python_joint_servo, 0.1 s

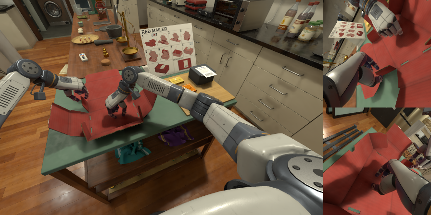R joints 62 19 -58 74 85 -76 -47, 590 -10 798, 1 0 -100, 0 100 0, 12, tips 15 28 124, 15 66 125, 7 43 74, -9 40 66, -21 39 60. L joints 74 23 -58 53 90 -72 -67, 719 134 857, 24 3 -97, -10 99 0, 11, tips 15 -28 125, 15 -65 125, 6 -44 75, -10 -40 66, -22 -39 59. Torso joints 576. Base. Camera 121 -33 1289, 63 -28 -72, -40 -91 0
right.servo_j([1.089, 0.331, -1.005, 1.283, 1.475, -1.323, -0.820])
right.gripper.move(0.012)
right.move_thumb(0.015, 0.028, 0.124)
right.move_index(0.015, 0.066, 0.125)
right.move_middle(0.007, 0.043, 0.074)
right.move_ring(-0.009, 0.040, 0.066)
right.move_little(-0.021, 0.039, 0.060)
left.servo_j([1.295, 0.404, -1.017, 0.926, 1.567, -1.254, -1.177])
left.gripper.move(0.011)
left.move_thumb(0.015, -0.028, 0.125)
left.move_index(0.015, -0.065, 0.125)
left.move_middle(0.006, -0.044, 0.075)
left.move_ring(-0.010, -0.040, 0.066)
left.move_little(-0.022, -0.039, 0.059)
torso.move(0.576)
base.move(0.000, 0.000, 0.000)

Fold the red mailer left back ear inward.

right.servo_j([1.078, 0.326, -1.011, 1.266, 1.473, -1.316, -0.834])
right.gripper.move(0.013)
right.move_thumb(0.015, 0.028, 0.125)
right.move_index(0.014, 0.070, 0.126)
right.move_middle(0.006, 0.043, 0.074)
right.move_little(-0.021, 0.039, 0.059)
left.servo_j([1.291, 0.395, -1.016, 0.907, 1.567, -1.250, -1.190])
left.move_thumb(0.015, -0.028, 0.124)
left.move_index(0.015, -0.065, 0.126)
left.move_middle(0.006, -0.043, 0.074)
left.move_little(-0.021, -0.039, 0.060)
